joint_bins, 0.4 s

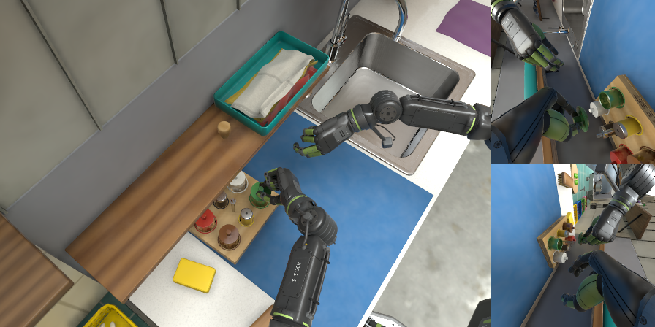R joints 84 57 -82 86 113 -39 -93, 632 -244 175, 75 3 -66, -4 100 0, 43, tips 15 18 125, 24 75 125, 6 76 125, -10 40 66, -21 39 60. L joints 87 12 -89 84 34 -54 1, 638 -60 169, 74 26 -61, -33 95 1, 3, tips 16 -33 124, 16 -57 126, 6 -44 65, -10 -43 57, -22 -42 52. Torso joints 476. Base. Camera 427 283 1038, 29 -38 -88, -79 -61 0

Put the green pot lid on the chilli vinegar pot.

128 128 128 128 128 128 128 114 128 128 128 128 128 128 128 128 128 128 128 128 128 128 128 117 112 120 104 114 141 135 0 128 128 128 128 129 128 128 128 127 128 128 127 128 128 128 129 128 128 128
